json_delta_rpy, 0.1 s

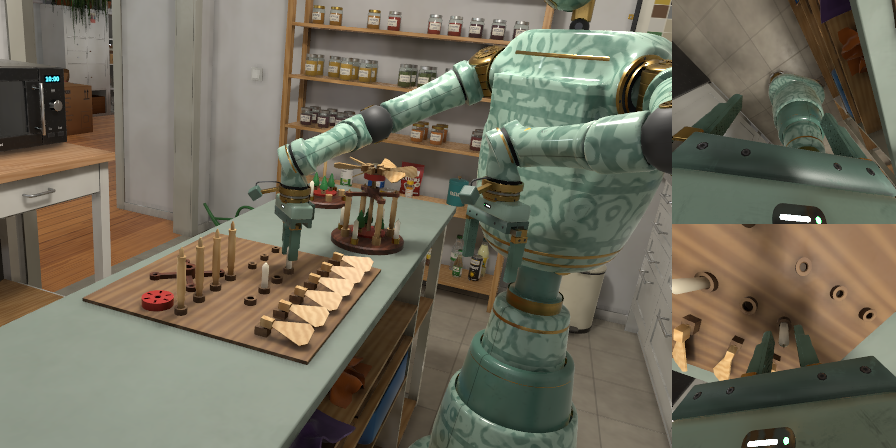R 549 -190 57, 0 0 -100, 3 -100 0, 29. L 298 163 160, -1 0 -100, 0 -100 0, 110. Base. Camera 945 907 504, -40 -87 -30, -92 39 10

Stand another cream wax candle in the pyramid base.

{"right": {"grip": 0.09}}
